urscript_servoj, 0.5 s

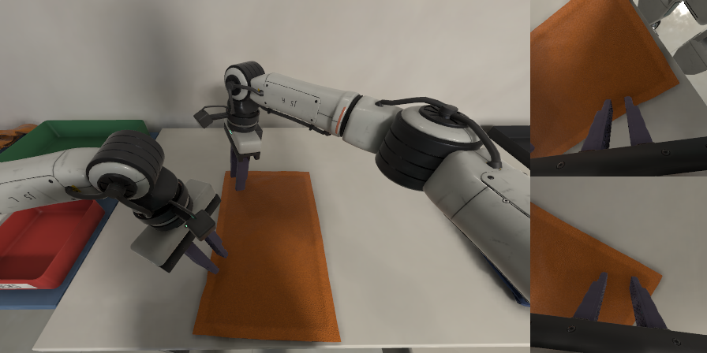R joints 87 -6 -87 48 -88 85 122, 543 74 871, -3 15 -99, 93 36 2, 40. L joints 75 45 -77 131 -96 86 148, 325 97 871, 0 -21 -98, -89 44 -9, 22. Torso joints 315. Base. Head 0 46. Camera 150 0 1285, 70 0 -72, 0 -100 0
servoj([1.5188, -0.0966, -1.5119, 0.8347, -1.5372, 1.4867, 2.1223]) # right
rq_move(176) # right
servoj([1.3006, 0.7802, -1.3411, 2.2849, -1.6696, 1.5093, 2.5820]) # left
rq_move(211) # left
set_torso([0.315])
set_base([0.000, 0.000, 0.0000])
set_head([0.0011, 0.7989])

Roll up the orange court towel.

servoj([1.5330, 0.1551, -1.4983, 1.0680, -1.5305, 1.4907, 2.2727]) # right
servoj([1.3433, 0.7328, -1.3050, 2.0723, -1.5638, 1.5620, 2.6008]) # left
rq_move(191) # left
set_head([0.0004, 0.8013])
